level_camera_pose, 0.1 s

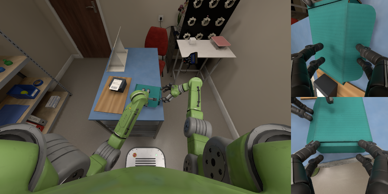R 142 662 447, -70 70 13, 17 -1 98, 81, tips 19 -49 146, 18 48 146, -18 48 146, -18 -47 147. L 3 644 413, 16 81 56, -14 58 -80, 69, tips 19 43 147, 18 -43 146, -18 -42 147, -18 51 147. Base. Head 0 57. Camera 1573, 0 84 54, 100 0 0
R536666362430570513517499598081t500500500i500500500m500500500r500500500 L501661353516581556486558420069t500500500i500500500m500500500r500500500 B500500500 E500500

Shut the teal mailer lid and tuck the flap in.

R535668361430571513517500598084t499498500i500502501 L501658355517580557486559421070t500501500r500492500
